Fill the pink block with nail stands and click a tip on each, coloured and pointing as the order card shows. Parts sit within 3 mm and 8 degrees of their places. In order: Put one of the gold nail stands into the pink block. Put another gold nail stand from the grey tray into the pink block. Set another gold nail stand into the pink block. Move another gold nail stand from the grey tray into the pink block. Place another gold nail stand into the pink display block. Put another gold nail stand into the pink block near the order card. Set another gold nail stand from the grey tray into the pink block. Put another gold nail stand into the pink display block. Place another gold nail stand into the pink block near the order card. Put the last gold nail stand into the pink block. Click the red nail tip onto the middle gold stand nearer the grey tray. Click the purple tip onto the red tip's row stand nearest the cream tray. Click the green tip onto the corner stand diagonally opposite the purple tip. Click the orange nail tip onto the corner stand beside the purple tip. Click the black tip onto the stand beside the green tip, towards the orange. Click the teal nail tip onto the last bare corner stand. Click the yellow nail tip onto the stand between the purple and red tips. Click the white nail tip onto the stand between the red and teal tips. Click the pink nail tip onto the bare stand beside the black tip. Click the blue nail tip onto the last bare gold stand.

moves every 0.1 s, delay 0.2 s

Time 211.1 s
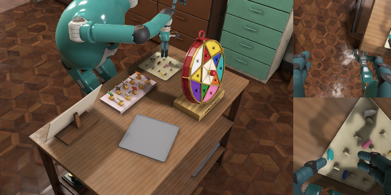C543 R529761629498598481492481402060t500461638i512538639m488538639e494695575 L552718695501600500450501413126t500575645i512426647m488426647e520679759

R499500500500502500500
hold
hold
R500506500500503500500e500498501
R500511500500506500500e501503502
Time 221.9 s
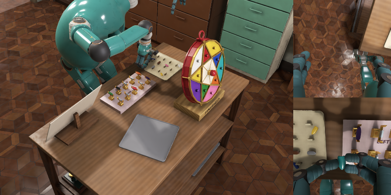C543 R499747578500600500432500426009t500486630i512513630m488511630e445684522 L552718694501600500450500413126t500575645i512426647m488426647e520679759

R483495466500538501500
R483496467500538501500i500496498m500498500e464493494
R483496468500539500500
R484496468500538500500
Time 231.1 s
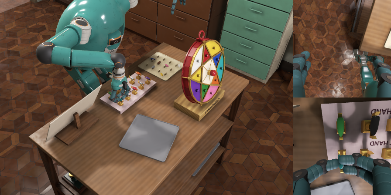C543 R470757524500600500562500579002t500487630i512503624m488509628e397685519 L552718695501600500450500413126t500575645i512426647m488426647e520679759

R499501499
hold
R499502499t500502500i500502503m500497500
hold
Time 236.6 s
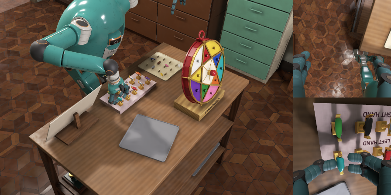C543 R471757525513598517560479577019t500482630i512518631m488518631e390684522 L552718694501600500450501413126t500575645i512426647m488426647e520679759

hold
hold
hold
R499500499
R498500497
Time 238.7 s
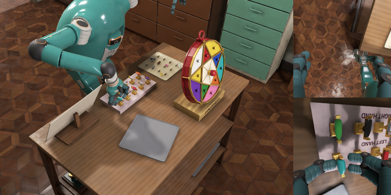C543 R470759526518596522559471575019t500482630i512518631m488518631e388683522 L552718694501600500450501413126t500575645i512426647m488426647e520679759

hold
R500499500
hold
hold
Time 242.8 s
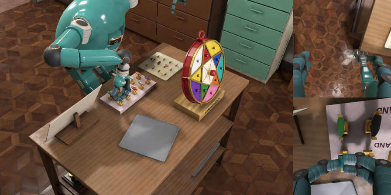C543 R470757524489598485561519577003t500488629i512508630m488509629e405687517 L552718695501600500450501413126t500575645i512426647m488426647e520679759

Rt500499500i500501500m500501500
R500501500501500499500t500498500i500503500m500503500
R500501499505500496500t500496500i500504500m500504500
R499500499510500493500t500495500i500505500m500505500
R499500499513500491500t500494500i500507500m500506501
R500500499513500490500m500506501
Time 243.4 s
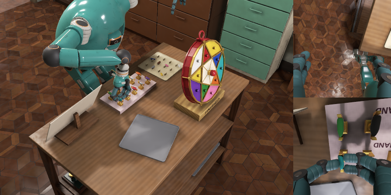C543 R470757524494600493562509578010t500485629i512512630m488512629e400686518 L552718694501600500450500413126t500575645i512426647m488426647e520679759

R500500498513500490500i500505501m500504501
R499500498512500491500
R499502499507500494500
R500504500t500500501
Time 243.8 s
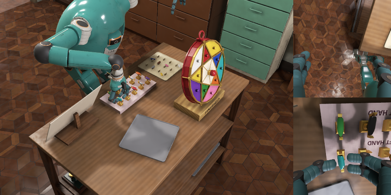C543 R470757524507599510562488578020t500481629i512518630m488517630e392684521 L552718695501600500450500413126t500575645i512426647m488426647e520679759

hold
hold
hold
Rt500506500i500495500m500496501
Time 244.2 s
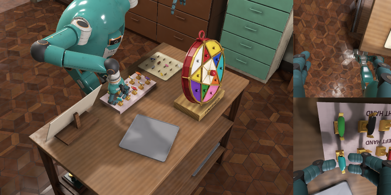C543 R470758524511598514561483577021t500480630i512519630m488518630e391684521 L552718695501600500450501413126t500575645i512426647m488426647e520679759

hold
Ri500495500m500495500
Rt500503500i500495500m500495500
Rt500503500i500495500m500495500
Rt500498500i500498500m500495500
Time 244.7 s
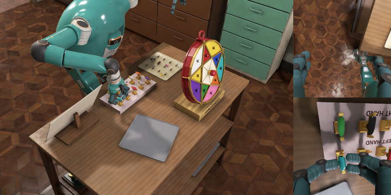C543 R470758524511599513561483577010t500486630i512514631m488513631e391684521 L552718694501600500450501413126t500575645i512426647m488426647e520679759

Rt500500498i500499499m500499499
R500501500t500503497i500498498m500498498
Rt500507496i500496497m500497497
Ri500496498
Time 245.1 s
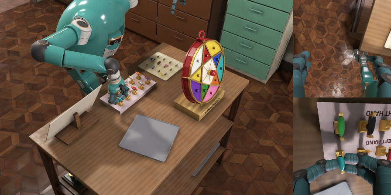C543 R470758524511599513561483577009t500485629i512511631m488510631e391684521 L552718694501600500450501413126t500575645i512426647m488426647e520679759

Rt500506497i500495498m500496498
hold
Rt500506497
hold
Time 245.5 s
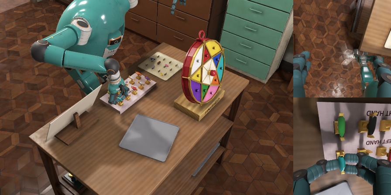C543 R470758524511599513561483577006t500487629i512511630m488510630e391684521 L552718694501600500450501413126t500575645i512426647m488426647e520679759

Rm500497499
hold
hold
hold
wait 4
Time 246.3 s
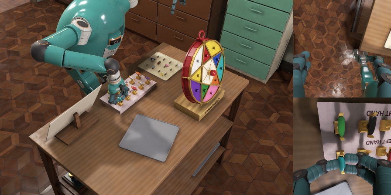C543 R470758524511599513561483577006t500487629i512511630m488510630e391684521 L552718694501600500450501413126t500575645i512426647m488426647e520679759

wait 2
R500500500
R499500499t500508496i500493497m500495498
hold
R499500499t500509495m500494497
R499499499i500493496
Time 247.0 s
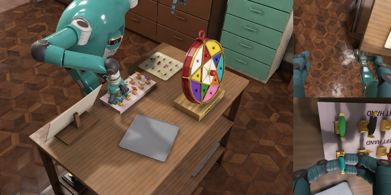C543 R470758524511599513561483577005t500487629i512511630m488509630e391684521 L552718694501600500450501413126t500575645i512426647m488426647e520679759

R499499498
R499498498
R499498499
R499498499
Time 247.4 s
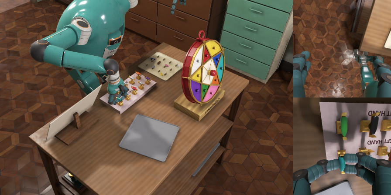C543 R469758523511599513561483577005t500488629i512510629m488509630e390684522 L552718694501600500450501413126t500575645i512426647m488426647e520679759

R499498499
R500498499
R500498499
hold
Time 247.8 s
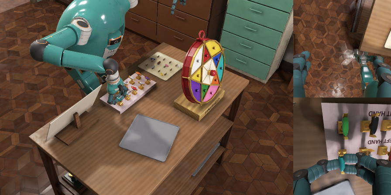C543 R469757523511599513561483577004t500488629i512509629m488509630e390684522 L552718694501600500450501413126t500575645i512426647m488426647e520679759

R499499500i500495499
hold
hold
R500502500
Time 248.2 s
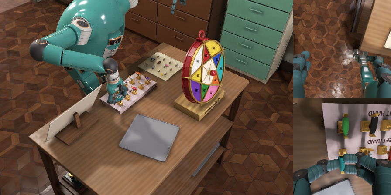C543 R469756523511599513561483577004t500488629i512509630m488509630e389683522 L552718694501600500450501413126t500575645i512426647m488426647e520679759

R500503500t500507496m500496498
R501503501
R501502502i500496498
R501501502
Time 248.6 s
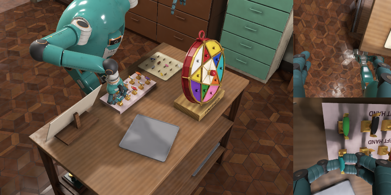C543 R469757523511599513561483577004t500488629i512509630m488509630e390684522 L552718694501600500450501413126t500575645i512426647m488426647e520679759

R502501502t500506496m500497499
R502501502
R502501503
R502501503
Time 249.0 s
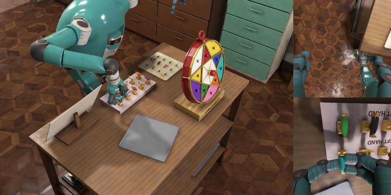C543 R469758523511599513561483577005t500488629i512510630m488509630e390684521 L552718694501600500450501413126t500575645i512426647m488426647e520679759

R502501502
R502500501
R502500500
R503500499
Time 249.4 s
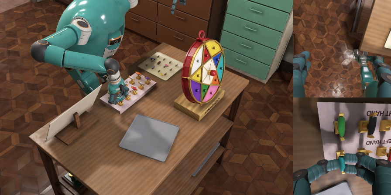C543 R471758524511599513561483577004t500488629i512509630m488509630e391684521 L552718695501600500450501413126t500575645i512426647m488426647e520679759

R503500498t500504499i500497499m500497499
R503500498
R503500498t500504498m500496498
R502501498t500505497i500496498
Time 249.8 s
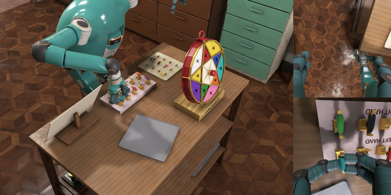C543 R471758524511599514561483577004t500488629i512509630m488509630e392684521 L552718695501600500450501413126t500575645i512426647m488426647e520679759

R502501498t500506497i500495498m500496498
hold
hold
hold
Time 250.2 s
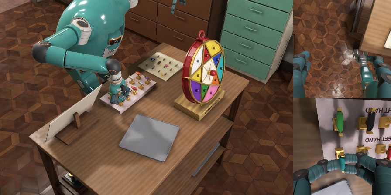C543 R472758523511599514561483577004t500489629i512510630m488509631e393685520 L552718695501600500450500413126t500575645i512426647m488426647e520679759

hold
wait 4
Rm500495497
hold
hold
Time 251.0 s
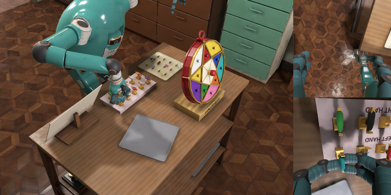C543 R472758523511599514561483577003t500489629i512510630m488509631e393685520 L552718695501600500450500413126t500575645i512426647m488426647e520679759

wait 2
R501500499
R501499499
R501498499
R501498498
R501497498
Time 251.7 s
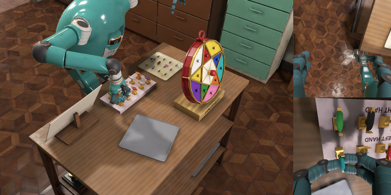C543 R472757523511599514561483577004t500488629i512509630m488509631e393685520 L552718695501600500450501413126t500575645i512426647m488426647e520679759

R501497499
hold
hold
R501500500
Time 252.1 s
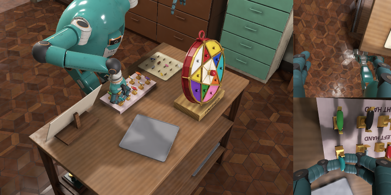C543 R472756523511599513561483577004t500488629i512510630m488509631e393685520 L552718694501600500450501413126t500575645i512426647m488426647e520679759

hold
hold
R500502500t500505498i500496498m500494496
R498503501t500504498m500495496
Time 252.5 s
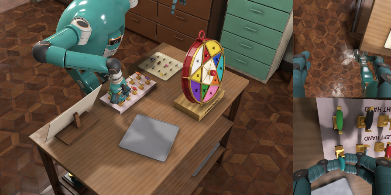C543 R472756523511599513561483577004t500488629i512510630m488509631e393685520 L552718694501600500450501413126t500575645i512426647m488426647e520679759

R497504502t500503499i500497499
R497504502m500496497
R497503502
R497502503t500503499
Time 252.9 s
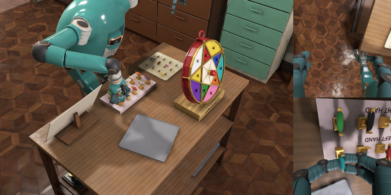C543 R472757523511599513561483577004t500488629i512510630m488509630e392684521 L552718695501600500450500413126t500575645i512426647m488426647e520679759

R498502503
R499502502
R500502502t500502499i500498499m500497498
R502501503
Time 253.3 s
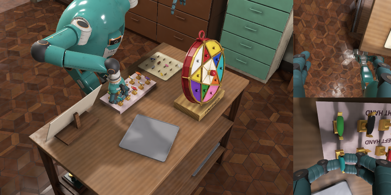C543 R471758524511599513561483577004t500488629i512510631m488509630e391684521 L552718695501600500450500413126t500575645i512426647m488426647e520679759

R503501504
R503501504
R502501503t500502500
R502501502
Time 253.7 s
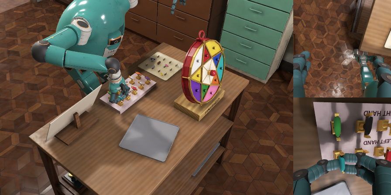C543 R472758526511599513561483577004t500488629i512510631m488509630e392684521 L552718695501600500450501413126t500575645i512426647m488426647e520679759

R501500502
hold
hold
hold
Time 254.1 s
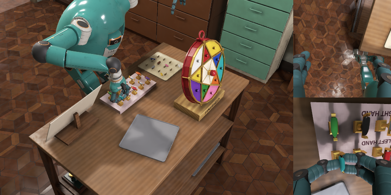C543 R472758526511599513561483577004t500488629i512510631m488509630e392685521 L552718695501600500450501413126t500575645i512426647m488426647e520679759

R501501500
hold
hold
hold
hold
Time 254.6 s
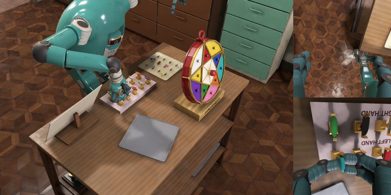C543 R472758526511599513561483577004t500488629i512510631m488509630e392685521 L552718695501600500450501413126t500575645i512426647m488426647e520679759

R500500500
R500499500
R500498500
R500497500i500497498m500498499
R499497499
R499498499
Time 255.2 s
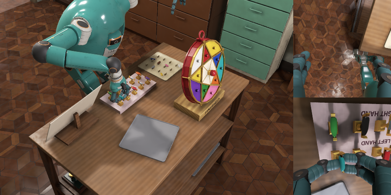C543 R472757527511599513561483577004t500488630i512509630m488509630e392684521 L552718694501600500450501413126t500575645i512426647m488426647e520679759

hold
R500499500
hold
hold
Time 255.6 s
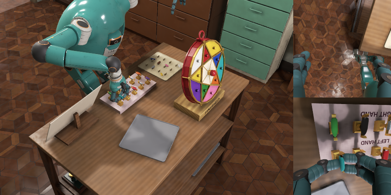C543 R472757526511598513561483577004t500488630i512509630m488509630e392684521 L552718694501600500450501413126t500575645i512426647m488426647e520679759

R500501500i500498499m500498499
Rt500501500i500499500m500499500
R501501501t500499500i500501500m500501500
R501500501t500498500i500502500m500502500
Rt500497500i500502500m500502500
